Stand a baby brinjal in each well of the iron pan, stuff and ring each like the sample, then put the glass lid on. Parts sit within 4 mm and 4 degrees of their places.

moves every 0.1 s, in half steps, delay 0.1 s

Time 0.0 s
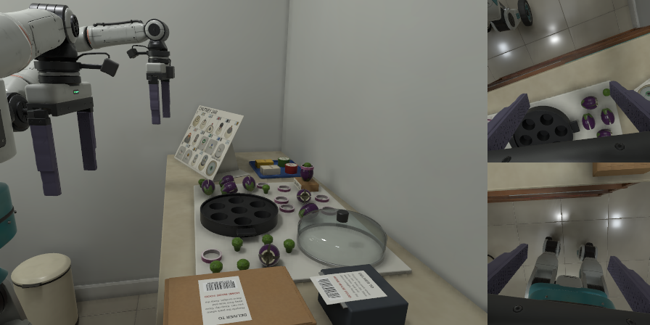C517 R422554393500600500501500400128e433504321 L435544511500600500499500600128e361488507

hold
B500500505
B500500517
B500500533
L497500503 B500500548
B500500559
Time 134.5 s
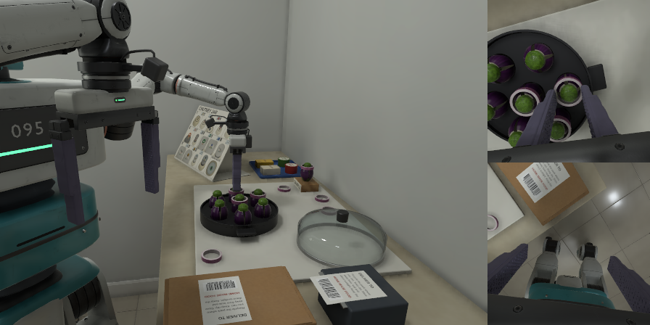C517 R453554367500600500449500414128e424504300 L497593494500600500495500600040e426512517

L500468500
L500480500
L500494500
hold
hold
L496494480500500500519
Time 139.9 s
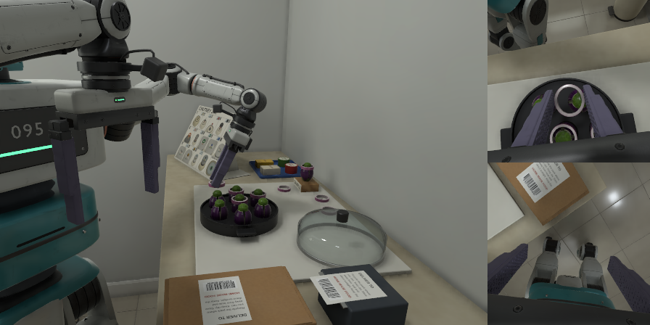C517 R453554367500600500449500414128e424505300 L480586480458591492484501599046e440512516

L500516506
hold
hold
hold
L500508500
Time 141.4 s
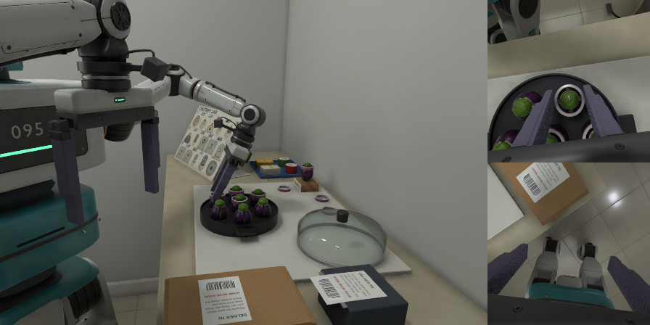C517 R453554367500600500449500414128e424505300 L480597483458590493485500599049e442513515

hold
hold
L500500500500500500510
hold
hold
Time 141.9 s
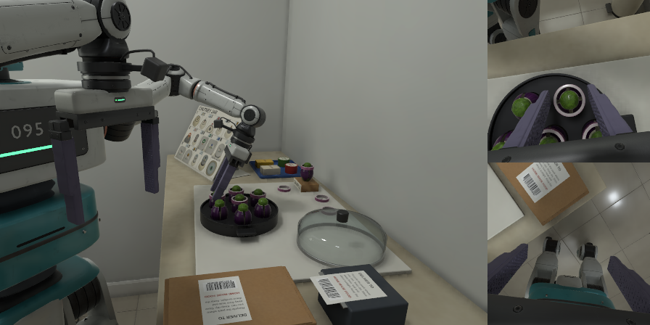C517 R453554367500600500449500414128e424505300 L480597483458590493485500599059e442513515

hold
L500484500
L504468499502498499500
L521456500503492497500
L544452502506482495500
L566468503511462491500
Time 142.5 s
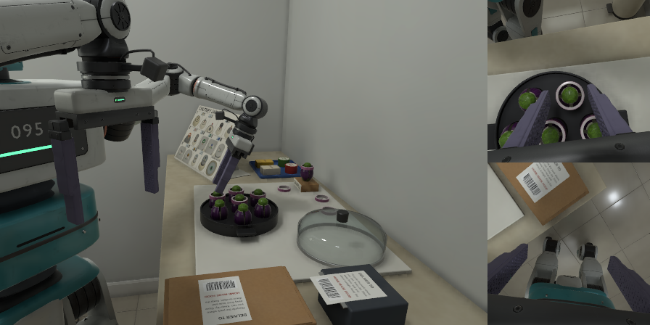C517 R453554367500600500448500414128e424505300 L485588483461592493477498597059e443512515

L583486505515444487500e527518498
L588498503517436486500
L589502502515434484500
L588504503513432484500
L589504505510430484500
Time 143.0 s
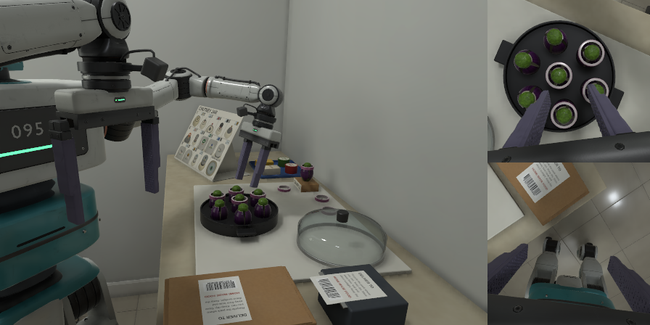C517 R453554367500600500449500414128e424505300 L509586484479597488426493567059e451516514

L589504505505430485500
L589504505503430485500
L590504507500430487500
L589502508497430487500
L590502507494430487500
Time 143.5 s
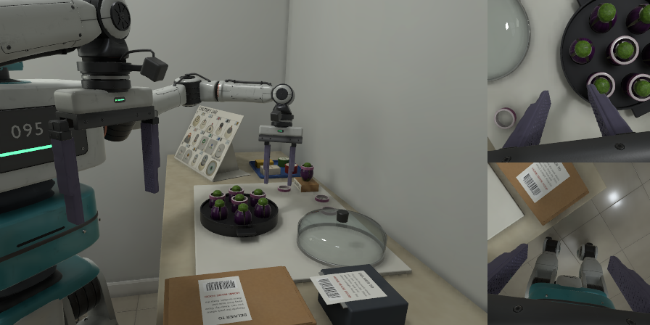C517 R453554367500600500449500414128e424505300 L533587485501598482400502505059e458521512

L590502509491432489500
L590502509487432491500
L590502509485432489500
L589504511484432490500
L587508512479434491500
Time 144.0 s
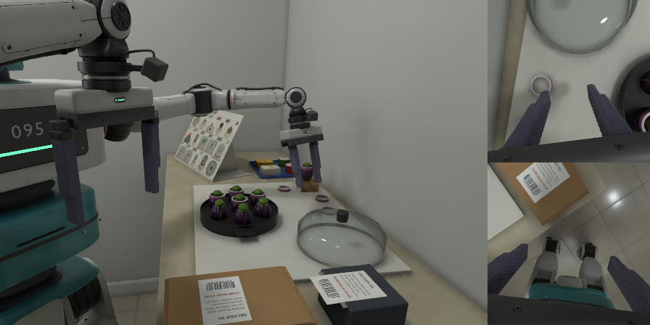C517 R453554367500600500449500414128e424505300 L558588488523595477418506442059e468530507

L581520512481446493500
L569532509486460493500
L546536505492478497500
L521532503497492497500
L507518502
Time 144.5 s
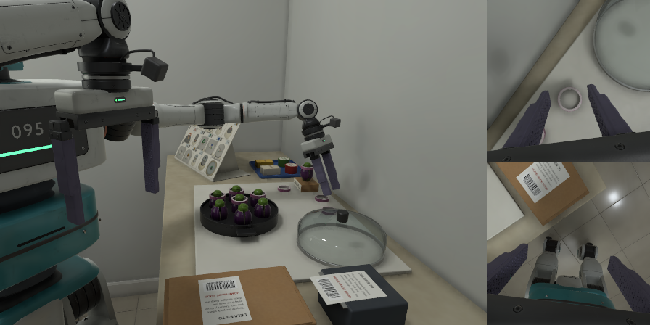C517 R453554367500600500449500414128e424505300 L573596489533591475441499419059e476537501

L501504502
L500500500500500500500
hold
L500502500
L500516500
L502532499500500500497
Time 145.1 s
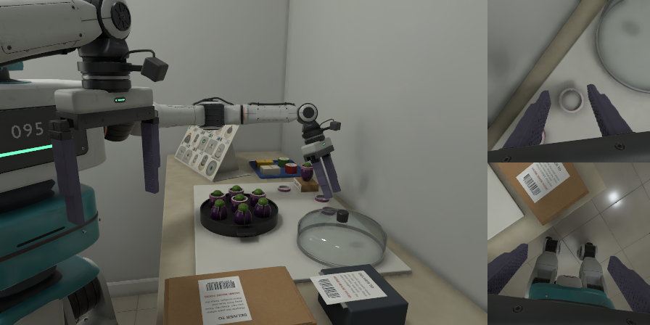C517 R453554367500600500449500414128e424505300 L573598490534591475441500419059e476538501

L502544499
L500548500
L499542498
L500532500500500500497
L500520500
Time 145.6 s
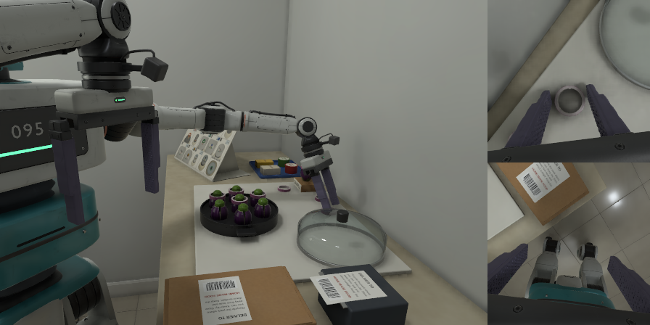C517 R453554367500600500449500414128e424505300 L574610489534591475441500419053e476541500

L500510500500500500497
hold
L500500500500500500497
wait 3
L500498500500500500497
L500486500
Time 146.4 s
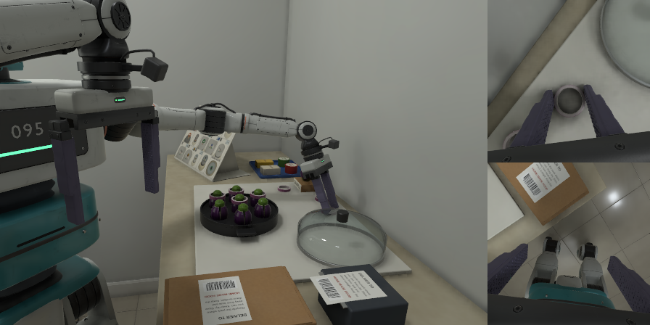C517 R453554367500600500449500414128e424505300 L574611489534591475441500419048e476541500

L497470500
L483454493502506499500
L463442485503516500500
L435444474503528503500
L412452462501540504500
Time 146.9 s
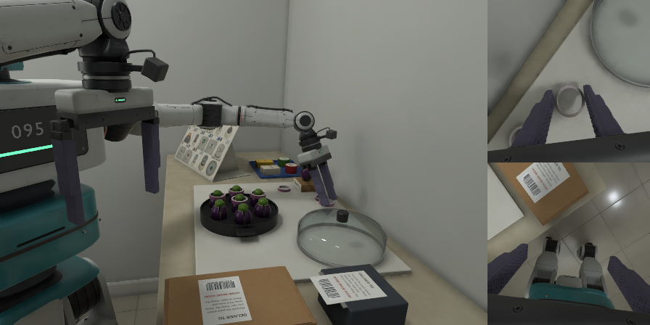C517 R453554367500600500448500414128e424505300 L570601488533591474437501423047e472536504

L400464457501544504500e441434533
L395470456500546503500e441444527
L394472457497546503500
L394474457497546503500
L397474457496546501500
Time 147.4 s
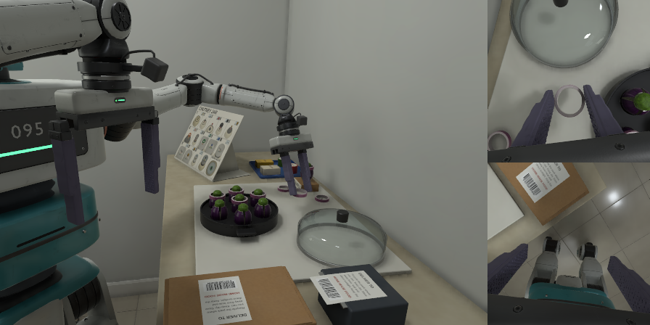C517 R453554367500600500448500414128e424505300 L540590476517592465410501457047e453516513

L403476462494542500500
L419484467496530501500
L437494473496520501500
L463510485
L485518495498504501500
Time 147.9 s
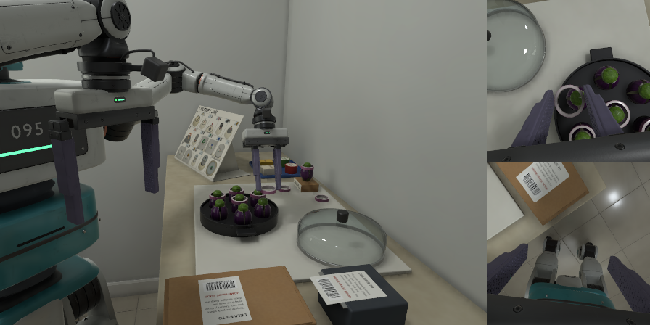C517 R453554367500600500449500414128e424505300 L518586467507591459401501484047e442510515

L496514498
L499506498
hold
hold
L500508500
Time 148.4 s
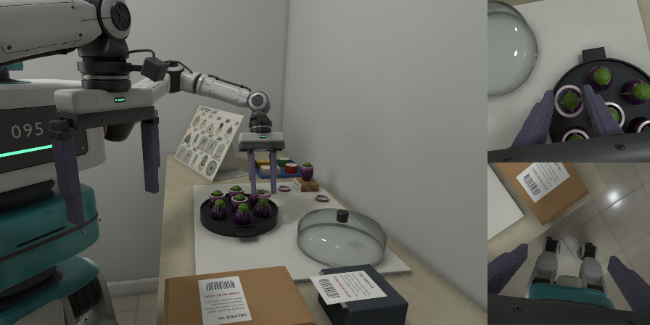C517 R453554367500600500449500414128e424505300 L517589467506591458401500485047e442510515

L500518500
L500522500
L500522500
L500522500
L500520500
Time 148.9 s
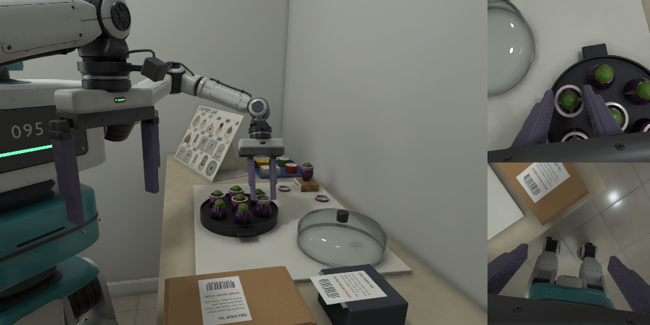C517 R453554367500600500449500414128e424505300 L517594467506591458401500485047e443511515

L500514500
L500510500500500500503
hold
hold
L500502500
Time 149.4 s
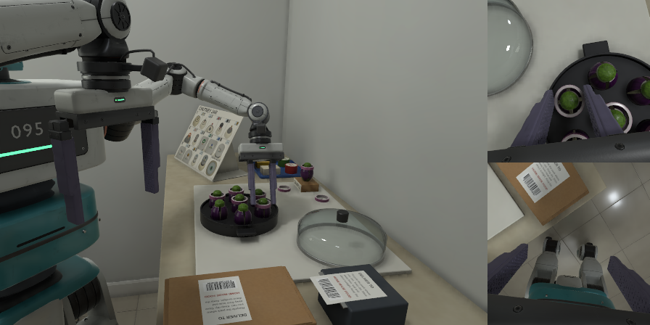C517 R453554367500600500448500414128e424505300 L517596467506591458401500485047e444511515

hold
hold
L500500500500500500509
hold
hold
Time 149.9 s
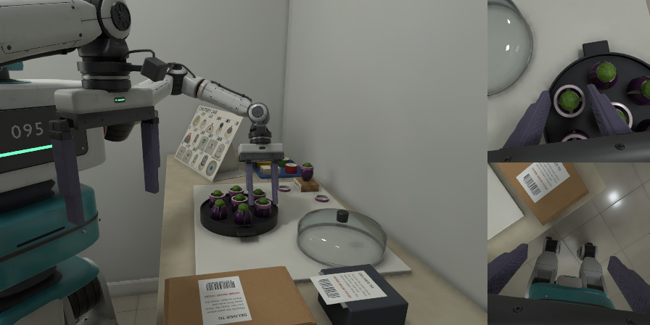C517 R453554367500600500448500414128e424505300 L517597467506591458401500485059e444512515

hold
L500486500
L501470502
L507460518502496499500
L514460538503490500500
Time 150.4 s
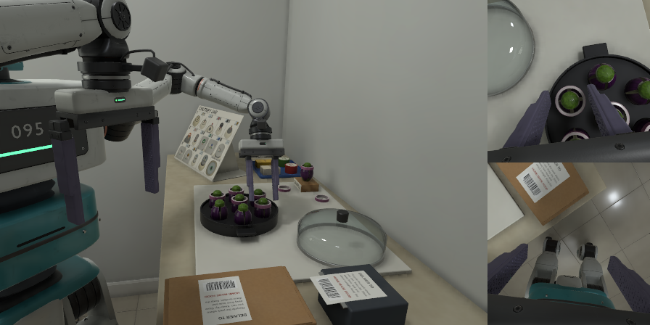C517 R453554367500600500449500414128e424505300 L517591468507591459401500484059e443510515

L524474567504476502500
L533490590505462503500
L537500603505454503500
L539504606504452502500
L539506606504452499500
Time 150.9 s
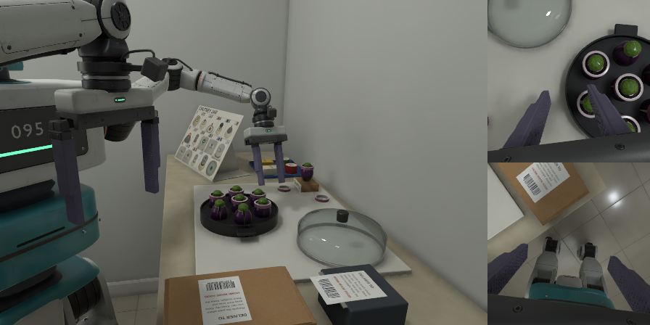C517 R453554367500600500449500414128e424505300 L525588489516592466411499455059e441508515

L539508606504450499500
L538508608502450499500
L539506606500450497500
L539506606499452496500
L537508603499454493500
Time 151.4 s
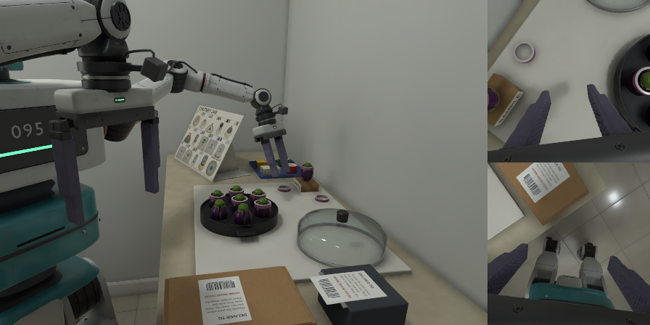C517 R453554367500600500449500414128e424505300 L537590522532592478445500417059e446511514

L533516590499462493500
L526522573499474496500
L515528545500486497500
L508528522502494499500
L504516507
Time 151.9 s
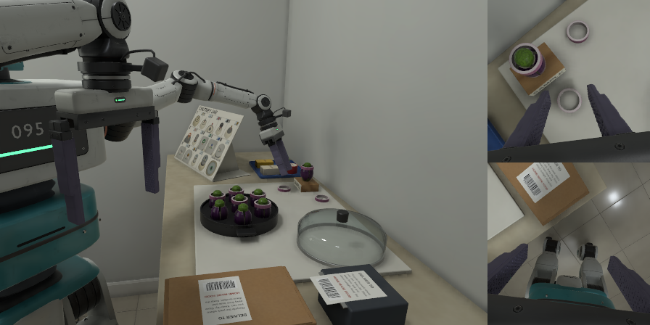C517 R453554367500600500449500414128e424505300 L543596539539591485464500407059e452518514

hold
hold
hold
L500516500
L500534500500500500497
L502546499
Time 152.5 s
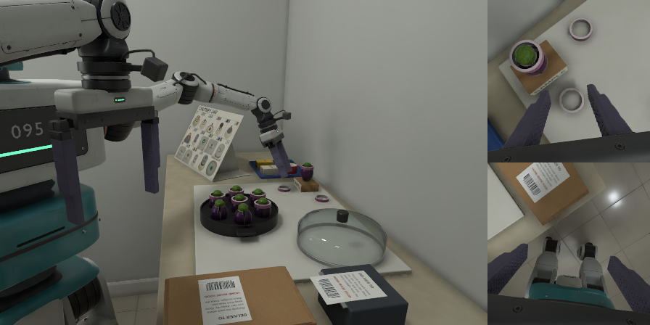C517 R453554367500600500449500414128e424505300 L543599539539591485464500407059e453520514

L502548499
L502542499500500500497
L498532501
L498520501500500500497
L500510500
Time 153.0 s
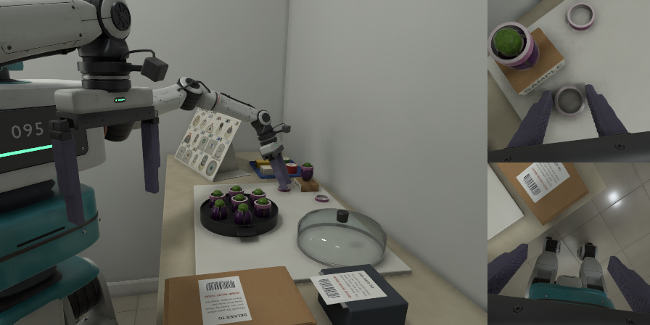C517 R453554367500600500449500414128e424505300 L543610539539591485464500407050e456523513

L502504499500500500497
hold
hold
hold
L499498498500500500497
L499486498
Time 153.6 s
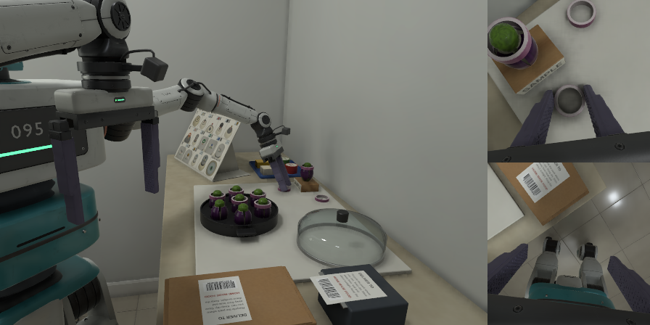C517 R453554367500600500448500414128e424505300 L544611539540591485464500407048e456523513

L499468498
L494444490501504502500
L486426472501512502500
L473426444503522503500
L461438418502532506500
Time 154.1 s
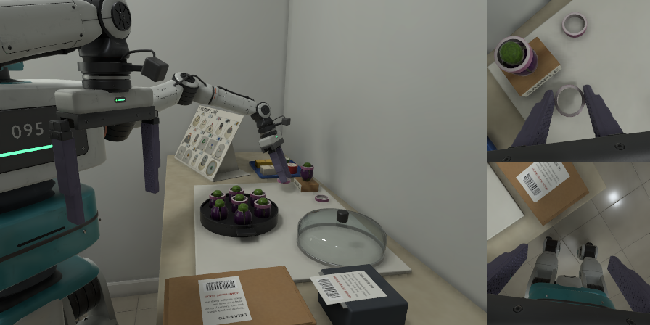C517 R453554367500600500449500414128e424505300 L541597534538591484458501409047e448515514

L453456400501538504500
L448474391501540504500
L447486387500542503500
L447492387497542503500
L447494387497540503500
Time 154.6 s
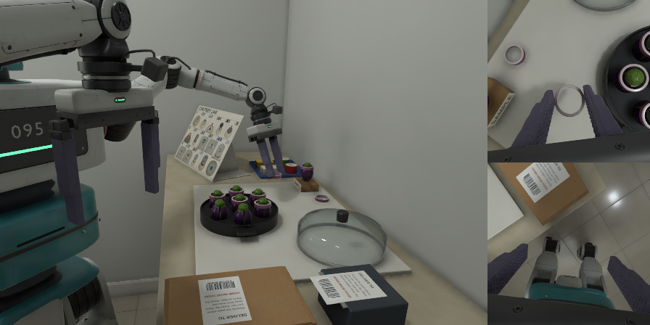C517 R453554367500600500448500414128e424505300 L527588506527593474429501430047e436505514

L446492386496540501500
L444492387494542500500
L446492388494542500500
L448492389494540500500
L448492394493536498500
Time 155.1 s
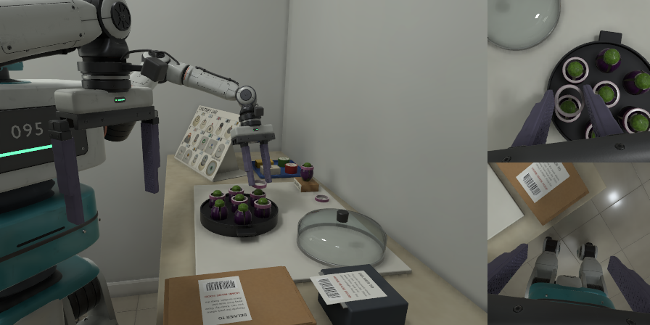C517 R453554367500600500449500414128e424505300 L512586475515592464407500462047e431503514

L456496409493526498500
L467504428494514500500
L479516455496506501500e508510503
L490524479
L498518494
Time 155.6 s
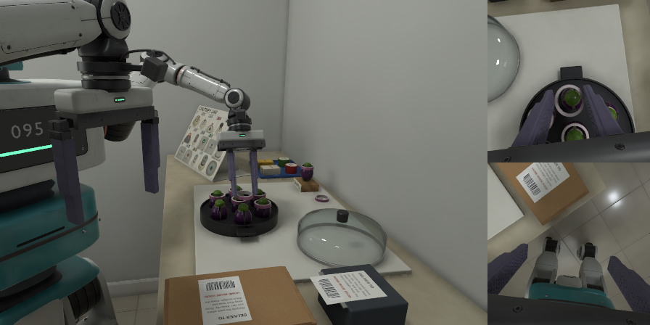C517 R453554367500600500449500414128e424504300 L503587456510591459402500478047e431504514

hold
hold
hold
L500508500
L500516500
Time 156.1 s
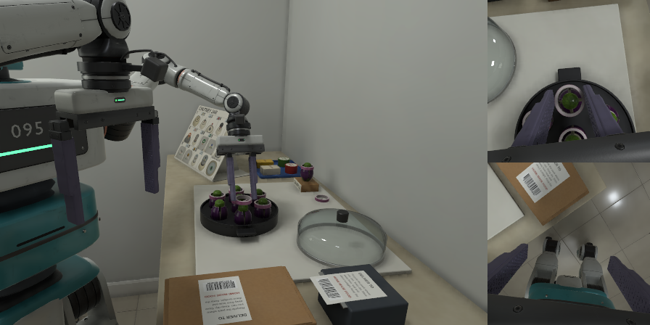C517 R453554367500600500449500414128e424504300 L503589456510590458402500478047e432504515

L500522500
L501522502
L501522502
L500518500
L500514500
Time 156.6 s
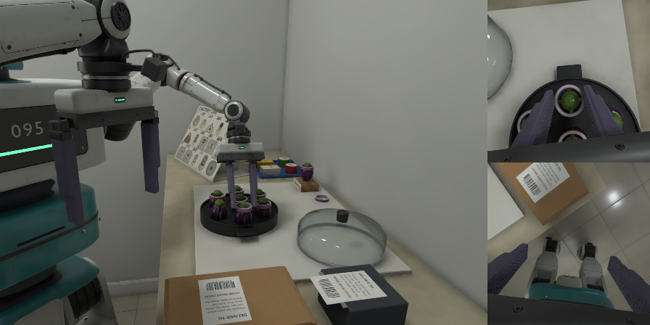C517 R453554367500600500449500414128e424504300 L503595456509590458402500478047e434505515

L500510500501500502503
hold
L500504500
hold
hold
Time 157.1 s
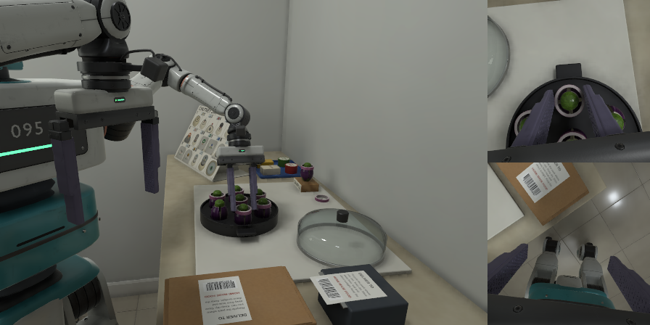C517 R453554367500600500448500414128e424504300 L503597456509591459402499478050e435505515

hold
L500498500499500498509
hold
hold
hold
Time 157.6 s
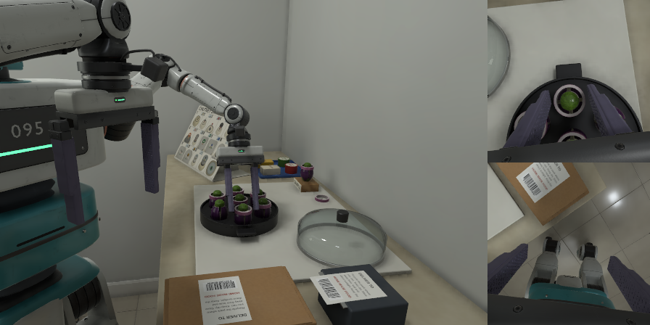C517 R453554367500600500449500414128e424504300 L503597456509590458402500478059e435505515

L500486500
L503470503
L516460515503496500500
L533460529504490502500
L559474550504478505500
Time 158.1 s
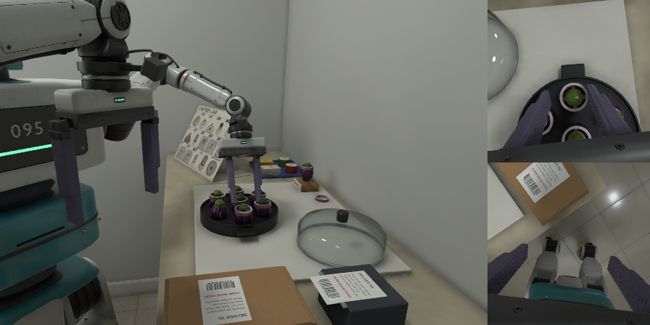C517 R453554367500600500449500414128e424504300 L506589459511591460403500474059e434504514

L580492565505464506500
L590502573507454505500
L591506575507450502500
L591506577507450499500
L589506579506450498500
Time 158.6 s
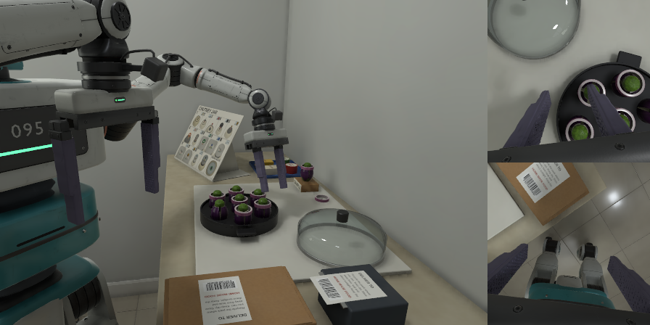C517 R453554367500600500449500414128e424504300 L530588479521594472422498437059e445505513

L591506577503450497500
L591506577503450497500
L591506580503450495500
L591504580502448493500
L591504577499450490500
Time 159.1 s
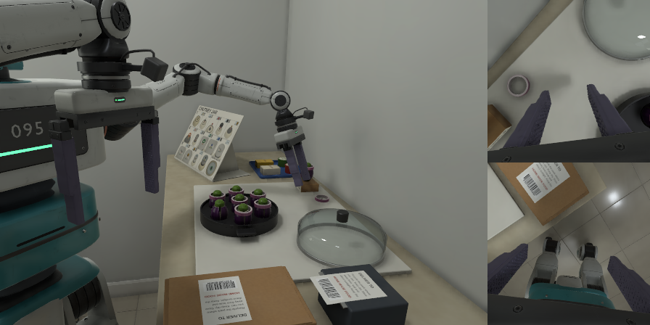C517 R453554367500600500449500414128e424504300 L553590498532593484455500411059e456511511

L588506574499452490500
L579514569498462491500
L564524558499474493500
L541530536502486496500
L522528516503494497500
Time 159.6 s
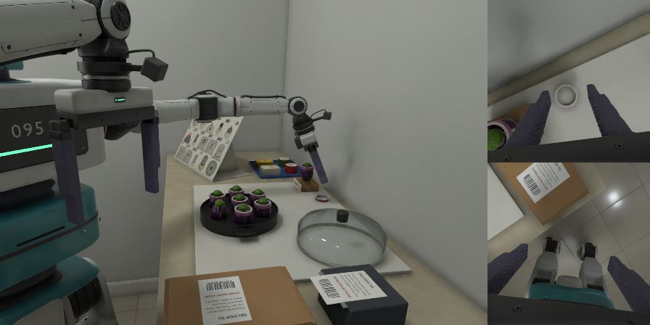C517 R453554367500600500449500414128e424504300 L573595516541591494489499401059e472536504

L508516506
L503506503502500499500
hold
hold
L502516499
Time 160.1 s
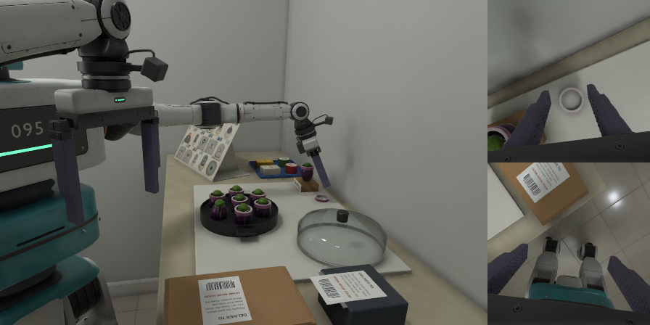C517 R453554367500600500449500414128e424504300 L574597517542591496489500401059e473537503

L502532499500500500497
L502544499
L502548499
L502542499
L500532500500500500497
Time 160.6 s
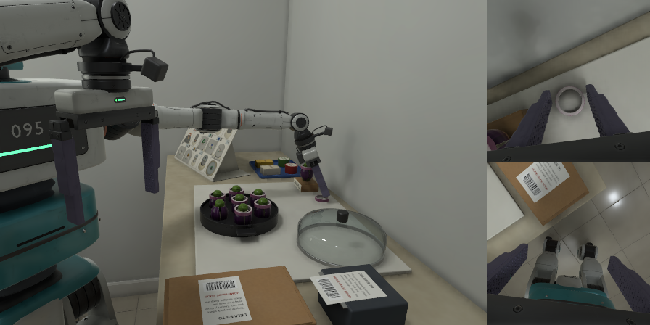C517 R453554367500600500449500414128e424504300 L574608516542591496489500401056e473541502

L500520500
L500510500500500500497
hold
L500500500500498500497
hold
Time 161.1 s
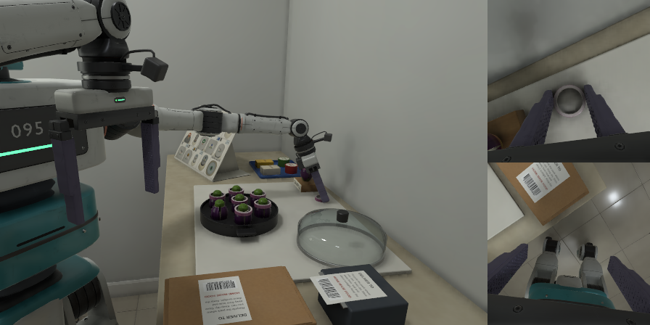C517 R453554367500600500449500414128e424504300 L575611516542591496490500401048e474542502

L500500500500500500497
hold
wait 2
L500498500500500500497
L500484500
L497466500502502499500
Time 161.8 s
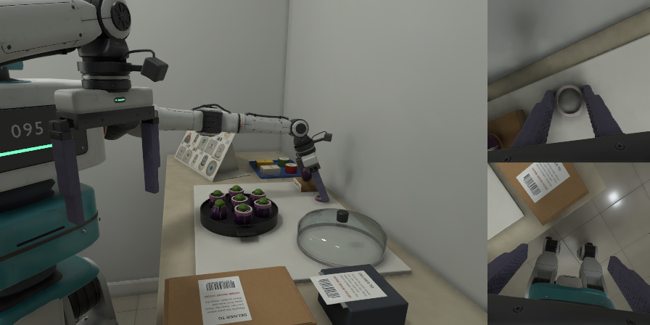C517 R453554367500600500449500414128e424504300 L574610516542591496490500401046e473542502

L489444494500506500500
L476426484500512503500
L450424467504524505500e458400531
L426438451504536507500e446380526
L406460444502542509500
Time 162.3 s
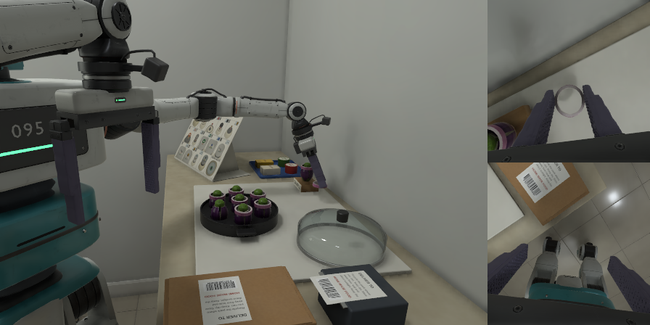C517 R453554367500600500448500414128e424505300 L567593511539592493476502403045e464520508

L400478436502546509500
L397488436499548508500
L397492436498548507500
L396494434498548504500
L396494434497548503500
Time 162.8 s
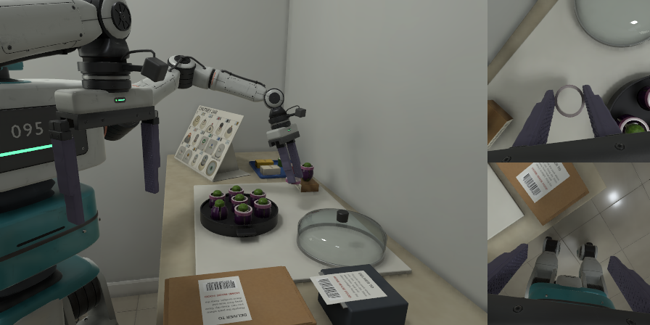C517 R453554367500600500449500414128e424505300 L539588494528594480438501422045e446503511

L397494436494548502500
L397494436494548502500
L398492435494548500500
L397492436493548498500
L397492436493546498500
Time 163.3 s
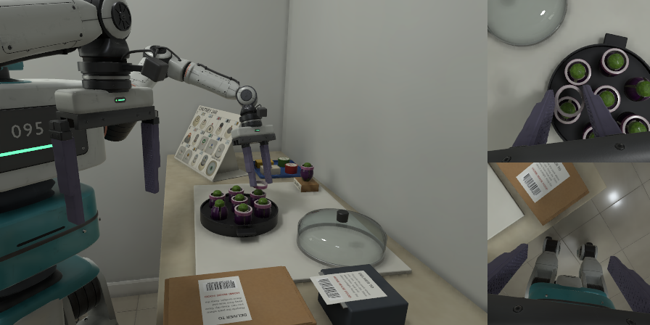C517 R453554367500600500449500414128e424505300 L510586477516593467410500456045e427499513

L401492438492540497500
L414498447493530498500
L431504457494520500500
L458516473
L482524489
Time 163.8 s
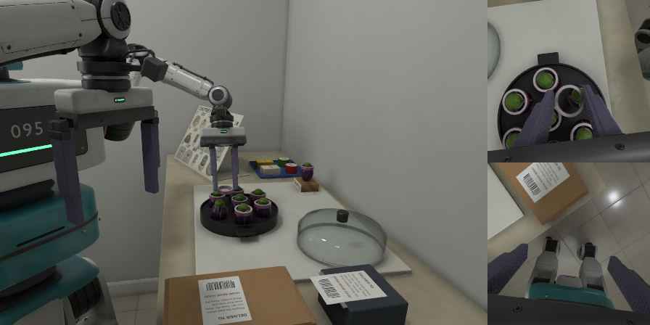C517 R453554367500600500449500414128e424505300 L487586463508591459402500483045e414498512

L495516497
hold
L500500500
hold
L501502502
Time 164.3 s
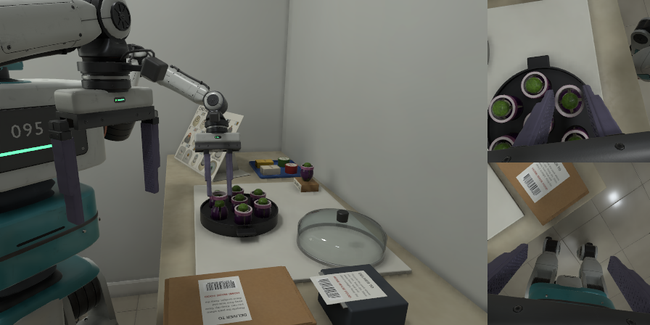C517 R453554367500600500449500414128e424505300 L485589462507591458401500483045e414499512

L502508499
L502516499
L500522500
L501524502
L500522500
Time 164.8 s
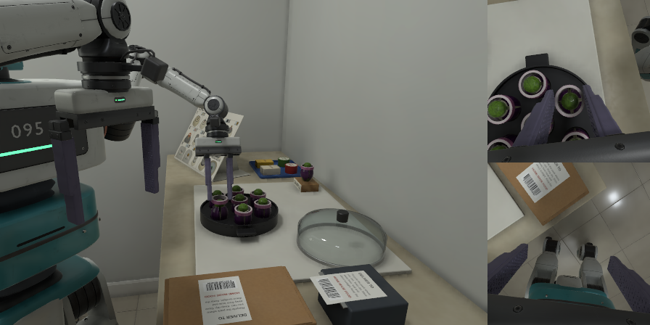C517 R453554367500600500449500414128e424504300 L486593462507590458401500483045e417500513

L500518500
L500514500
L500510500500500500504
L500506500
hold
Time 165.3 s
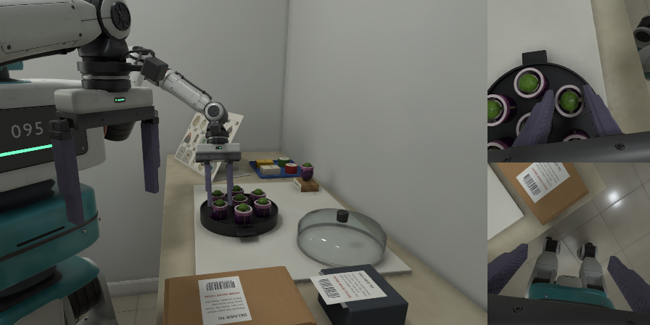C517 R453554367500600500448500414128e424504300 L486596462507590458401500483048e418500513

hold
hold
hold
L500500500500500500510
hold
hold
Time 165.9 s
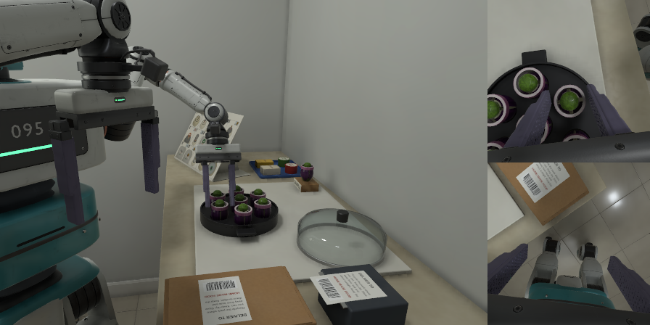C517 R453554367500600500449500414128e424505300 L486597462507590458401500483059e418500513

hold
L500486500
L500474500502502499500
L503470500506514495500
L509472498512528490481
L515478495517544486500
